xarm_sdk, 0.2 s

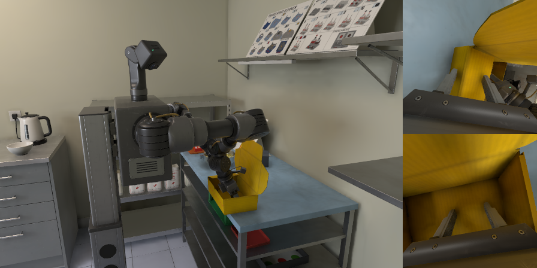R 453 -14 866, 39 -1 -92, -3 -100 0, 64. L 463 144 930, 27 -65 -71, -4 -75 66, 58. Base. Camera -37 -1055 1479, 29 92 -25, 95 -30 -1
right.set_servo_cartesian([453.2, -14.3, 866.3, 180.0, -23.0, -1.4])
right.set_gripper_position(492)
left.set_servo_cartesian([462.6, 143.9, 929.7, 137.2, -13.0, 8.7])
left.set_gripper_position(447)
base.move(0.0, 0.0, 0.0)

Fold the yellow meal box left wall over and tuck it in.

right.set_servo_cartesian([454.0, -15.1, 850.3, 179.8, -22.1, -1.4])
right.set_gripper_position(496)
left.set_servo_cartesian([465.8, 142.1, 928.8, 138.9, -13.4, 8.3])
left.set_gripper_position(525)
base.move(-0.1, 0.0, 0.0)
